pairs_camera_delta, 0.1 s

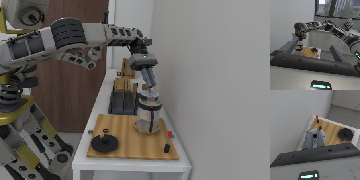R 63 -25 652, 32 92 -21, -79 14 -60, 13. L -147 -297 845, 22 43 -88, -98 13 -18, 110. Base. Camera 411, 10 -93 -35

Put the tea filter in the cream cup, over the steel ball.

R: position x=+7 y=-2 z=+16 rotation rx=-0.6 ry=+3.4 rz=+1.1 grip=-7 | L: position x=+0 y=+0 z=+0 | base forward=+0 left=+0 turn_left=+0.0
